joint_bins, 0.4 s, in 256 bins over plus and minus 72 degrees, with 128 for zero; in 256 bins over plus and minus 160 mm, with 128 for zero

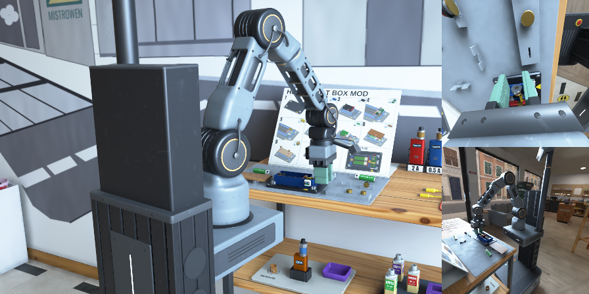R joints 11 19 121 -4 38 -108, 433 -79 889, 0 -4 -100, -99 -17 0, 26. Torso joints 468. Base. Camera -756 -711 1281, 74 64 -21, 65 -76 -3

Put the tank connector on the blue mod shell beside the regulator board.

129 123 126 131 135 125 72 128 128 128 128
